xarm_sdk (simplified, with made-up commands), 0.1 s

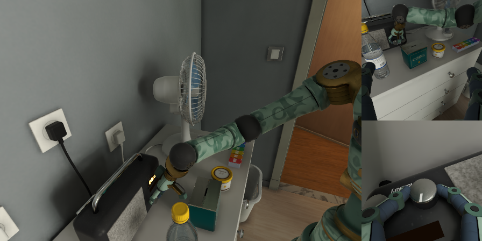R 566 -231 58, 44 -19 -88, 76 60 25, 21, tips 0 -15 96, 0 17 97. L 324 101 246, 26 -94 -24, -96 -25 -9, 83, tips 0 50 96, 0 -49 97. Camera 622 166 521, -30 -83 -48, -93 36 -5
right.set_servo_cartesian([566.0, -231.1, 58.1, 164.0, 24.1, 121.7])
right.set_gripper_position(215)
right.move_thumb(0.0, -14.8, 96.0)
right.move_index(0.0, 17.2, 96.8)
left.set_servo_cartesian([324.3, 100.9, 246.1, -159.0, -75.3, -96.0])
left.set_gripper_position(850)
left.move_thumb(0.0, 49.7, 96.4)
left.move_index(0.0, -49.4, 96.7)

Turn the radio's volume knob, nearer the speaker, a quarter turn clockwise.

right.set_servo_cartesian([564.5, -232.0, 58.4, 151.1, 19.7, 116.9])
right.set_gripper_position(65)
right.move_thumb(0.0, -0.5, 90.1)
right.move_index(0.0, -5.9, 86.7)
left.set_servo_cartesian([324.2, 100.9, 246.1, -159.0, -75.3, -96.0])
